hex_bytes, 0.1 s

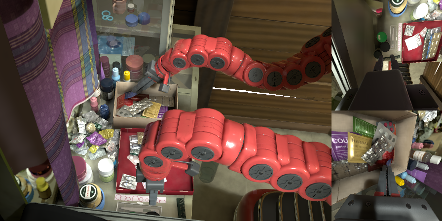R -26 1062 873, -57 82 6, -82 -57 9, 2. L 30 923 428, 0 100 0, -2 0 100, 20. Camera 1112, 5 80 60, 100 -7 0

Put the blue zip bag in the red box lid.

81785575B800800800EE8800800800800800800BEB
